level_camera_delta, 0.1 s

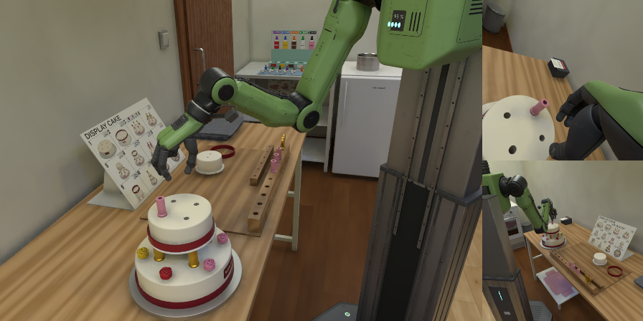R -161 392 751, -9 99 10, -89 -4 -45, 34, tips 15 22 124, 24 71 126, 6 71 125, -10 41 66. Base. Camera 676, -1 44 90, 100 3 0

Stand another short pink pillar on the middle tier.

R533514555501513499501t500500500r500500500 B500500500
